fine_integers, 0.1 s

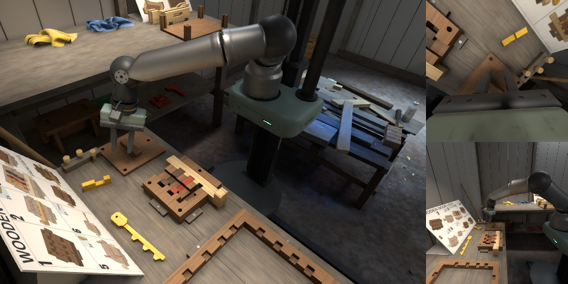R 635 -60 72, 22 -1 -98, 72 -67 17, 32. Base. Camera 911 508 622, -58 -49 -66, -68 73 6
63454,-6007,7196,27692,12251,3039,3186,0,0,0

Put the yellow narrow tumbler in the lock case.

65016,-5550,7277,24985,17059,2329,3186,2,26,0
